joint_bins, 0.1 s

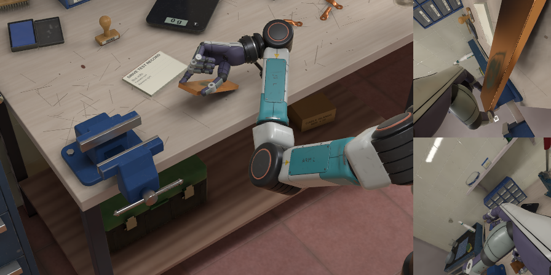R joints 111 23 -65 121 -136 77 -18, 465 130 1357, 35 93 -9, 92 -36 -13, 93, tips 15 -10 122, 21 103 119, 4 105 123, -13 105 119, -28 101 98. L joints 47 11 -41 89 -53 -115 -12, 567 256 972, -28 93 -24, -96 -29 -3, 23, tips 14 -15 122, 16 -75 123, 7 -33 70, -8 -29 64, -17 -31 56. Torso joints 364. Camera -372 936 2014, 55 -42 -72, -62 -79 -1

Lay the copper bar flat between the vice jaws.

128 128 128 128 128 128 128 255 128 128 128 128 128 128 128 128 128 128 128 128 128 128 128 120 131 138 142 123 133 116 23 128 128 128 128 128 128 128 128 128 128 128 128 128 128 128 128
